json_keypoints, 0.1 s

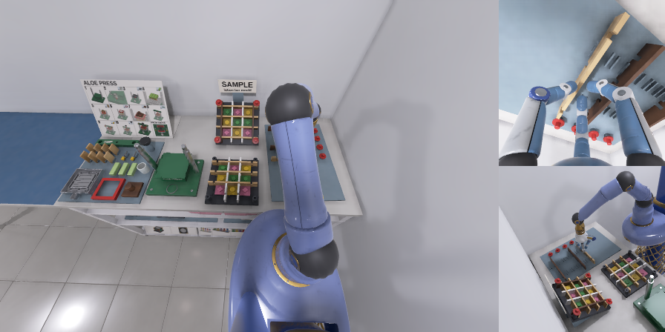R 525 -64 72, 0 -1 -100, 100 4 0, 19, tips 0 -17 147, 15 9 147, -15 9 147. Base. Head 1 57. Camera 10 153 734, 54 1 -84, 2 -100 0
{"arm": {"points": [524.2, -63.3, 192.2, 505.3, -65.1, 72.1, 544.0, -63.5, 72.2], "thumb": [0.0, -17.1, 146.8], "index": [15.2, 8.9, 146.7], "middle": [-15.0, 8.9, 147.0]}, "base": [0.0, 0.0, 0.000], "head": [0.024, 0.994]}

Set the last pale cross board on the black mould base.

{"arm": {"points": [524.2, -63.2, 184.4, 502.5, -65.1, 64.3, 546.9, -63.3, 64.5], "thumb": [0.0, -21.1, 146.8], "index": [18.2, 10.4, 146.7], "middle": [-18.0, 10.4, 147.0]}, "base": [0.1, -0.1, 0.000]}
